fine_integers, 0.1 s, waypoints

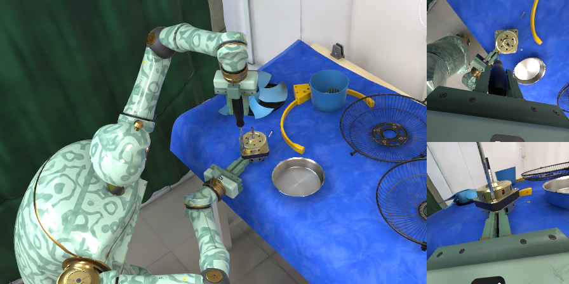R 523 287 22, 53 85 -1, 85 -53 0, 6. L 527 292 228, 0 0 -100, 100 -6 0, 29. Camera 741 -851 1253, -18 69 -70, 98 14 -12
52291,28742,2203,-16151,-8891,-16047,612,52663,29160,22813,-22800,-21534,15,2898

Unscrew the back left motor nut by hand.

52314,28758,2263,-16116,-8862,-16055,17,52666,29160,22534,-14256,-27960,-4,0
